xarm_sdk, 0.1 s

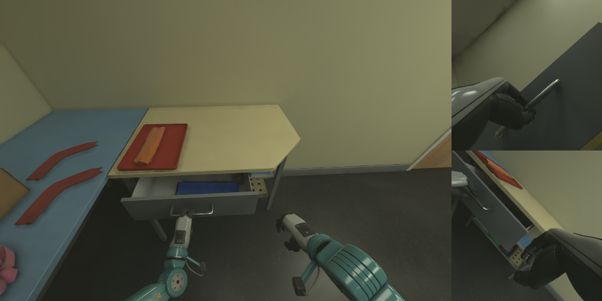R 375 -178 802, 17 4 -99, 96 21 17, 26, tips 15 26 124, 21 67 125, 4 67 126. L 499 139 711, 87 -1 -50, -50 1 -87, 0, tips 15 -45 122, 22 -51 125, 4 -43 122. Base. Head 0 41. Camera 169 0 1327, 75 0 -66, 0 -100 0
right.set_servo_cartesian([374.8, -177.8, 802.0, 170.2, -0.2, 102.3])
right.set_gripper_position(231)
right.move_thumb(15.2, 26.3, 124.3)
right.move_index(21.3, 67.2, 125.5)
right.move_middle(3.8, 67.5, 125.7)
left.set_servo_cartesian([499.2, 138.8, 711.3, -119.8, 0.0, -90.8])
left.set_gripper_position(0)
left.move_thumb(14.7, -45.3, 122.2)
left.move_index(21.9, -50.5, 124.9)
left.move_middle(3.6, -43.4, 121.9)
base.move(0.0, 0.0, 0.0)
head.move(0.0, 41.2)

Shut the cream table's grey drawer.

right.set_servo_cartesian([375.0, -178.0, 802.2, 170.2, -0.3, 102.3])
right.set_gripper_position(230)
right.move_thumb(15.1, 25.7, 124.6)
right.move_index(21.3, 67.0, 125.4)
right.move_middle(3.9, 67.4, 125.7)
left.set_servo_cartesian([520.2, 139.8, 713.3, -119.8, 0.0, -90.8])
left.move_thumb(19.8, -74.9, 105.3)
left.move_index(18.7, -30.2, 114.3)
left.move_middle(5.2, -38.2, 117.9)
